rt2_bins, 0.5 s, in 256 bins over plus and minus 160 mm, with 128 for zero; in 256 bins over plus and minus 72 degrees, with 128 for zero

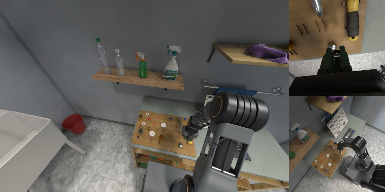R 400 -50 104, -1 0 -100, 2 -100 0, 16. Base. Camera 21 184 808, 72 16 -68, 21 -98 0

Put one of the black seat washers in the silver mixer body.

0 140 36 135 129 128 127 225 128 128 128
